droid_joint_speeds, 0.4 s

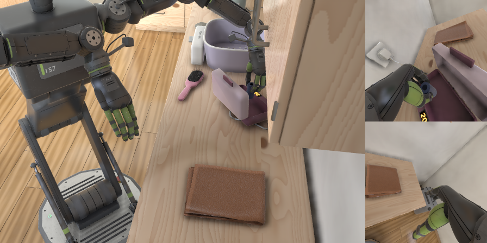R joints 122 16 -101 112 -100 80 -82, 428 20 328, 0 0 -100, 100 0 0, 96, tips 15 -12 123, 21 106 124, 4 106 125, -13 107 122, -28 104 102. L joints 52 97 -82 69 149 -51 -66, 338 621 122, -3 -18 -98, -97 24 -1, 23, tips 15 -27 124, 21 -64 125, 4 -65 125, -12 -59 122, -28 -60 109. Torso joints 442. Camera 1118 -301 991, -59 45 -67, 60 80 0

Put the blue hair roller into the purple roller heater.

[0.00, 0.00, 0.00, 0.00, 0.00, 0.00, 0.00, 0.00, 0.000, 0.000, 0.000, 0.000, 0.000, 0.000, 0.000, 0.000, 0.000, 0.000, 0.000, 0.000, 0.000, 0.000, 0.000, -0.10, -0.18, -0.20, -0.18, 0.33, 0.13, -0.33, 0.92, 0.000, 0.000, 0.000, 0.000, 0.000, 0.000, 0.000, 0.000, 0.000, 0.000, 0.000, 0.000, 0.000, 0.000, 0.000, 0.000]
